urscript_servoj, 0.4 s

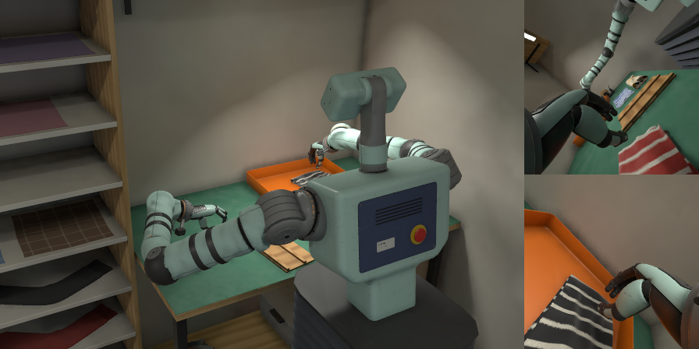R joints 69 50 -53 60 62 -49 47, 737 -310 87, 19 -1 -98, 98 -2 19, 21, tips 13 23 104, 18 57 105, 4 55 105. L joints 36 57 -25 90 148 -82 -54, 478 206 91, 0 -48 -88, 0 88 -48, 30, tips 13 -18 105, 18 -60 106, 4 -60 105. Torso joints 195. Base. Camera -892 842 1013, 78 -44 -44, -49 -87 2
servoj([1.2027, 0.8724, -0.9313, 1.0516, 1.0880, -0.8590, 0.8211]) # right
rq_move(190) # right
set_thumb([0.013, 0.023, 0.104]) # right
set_index([0.018, 0.057, 0.105]) # right
set_middle([0.004, 0.055, 0.105]) # right
servoj([0.6331, 0.9964, -0.4349, 1.5741, 2.5761, -1.4381, -0.9373]) # left
rq_move(161) # left
set_thumb([0.013, -0.018, 0.105]) # left
set_index([0.018, -0.060, 0.106]) # left
set_middle([0.004, -0.060, 0.105]) # left
set_torso([0.195])
set_base([0.000, 0.000, 0.0000])

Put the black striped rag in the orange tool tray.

servoj([1.1956, 0.9033, -0.9362, 1.1122, 1.2168, -1.0035, 0.8336]) # right
rq_move(227) # right
set_thumb([0.013, 0.029, 0.104]) # right
set_index([0.018, 0.051, 0.105]) # right
set_middle([0.004, 0.049, 0.105]) # right
set_middle([0.004, -0.061, 0.106]) # left
